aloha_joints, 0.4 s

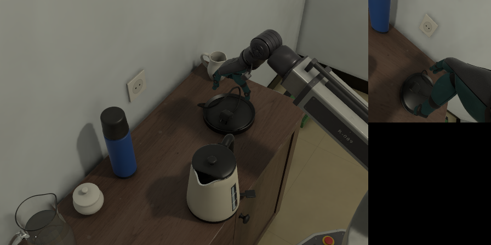R joints 9 109 38 6 -78 -10, 623 -57 973, -10 0 -99, 99 2 -10, 93, tips 15 -10 122, 24 103 119, 6 105 123, -9 31 78, -18 32 71. Torso joints 517. Camera 137 808 1959, 41 -52 -75, -81 -58 -4
[0.155, 1.899, 0.038, 0.097, -1.365, -0.169, 1.00, 0.015, -0.010, 0.122, 0.024, 0.103, 0.119, 0.006, 0.105, 0.123, -0.009, 0.031, 0.078, -0.018, 0.032, 0.071, 0.517]

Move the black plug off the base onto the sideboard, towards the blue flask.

[0.158, 1.782, 0.042, 0.099, -1.289, -0.188, 0.75, 0.015, 0.007, 0.122, 0.024, 0.090, 0.123, 0.006, 0.089, 0.123, -0.009, 0.031, 0.078, -0.018, 0.032, 0.071, 0.517]
